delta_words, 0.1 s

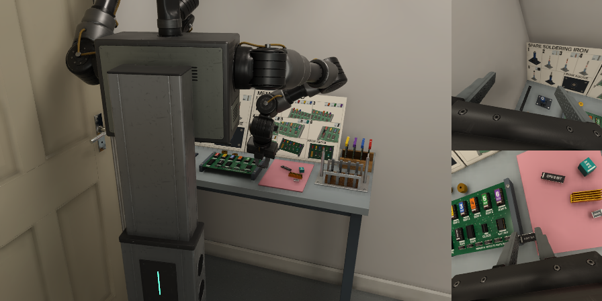R 138 677 1472, 5 89 45, 92 13 -36, 30. L -192 251 1649, -17 60 78, 90 41 -12, 110. Base. Camera 749, 0 39 92, 100 1 0

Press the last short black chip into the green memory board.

R left 38 up 2 away 25 tipnear 1 ccw 24 tipright 4 close 30 L right 0 tipaway 0 B500500500
